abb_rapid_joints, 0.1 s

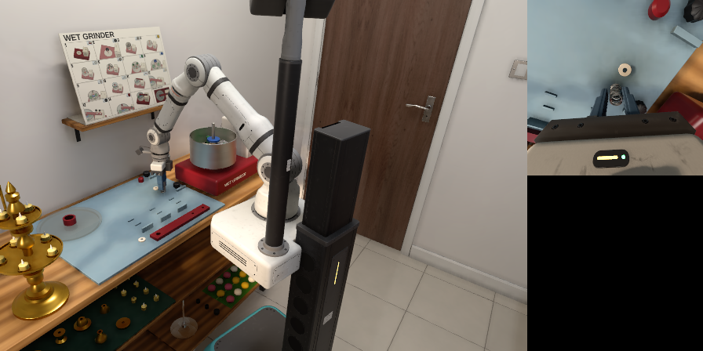R joints -12 47 100 0 33 -30, 603 112 823, 0 0 -100, 66 -75 0, 26. Torso joints 522. Base. Camera -656 809 1611, 62 -64 -46, -69 -72 6
MoveAbsJ [-11.6,47.3,99.5,0.0,33.1,-29.5], vmax, fine, tool0;
g_MoveTo 26.2;
Set_torso [521.8];
Set_base [0.0,0.0,0.0];

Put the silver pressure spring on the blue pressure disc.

g_MoveTo 0.0;
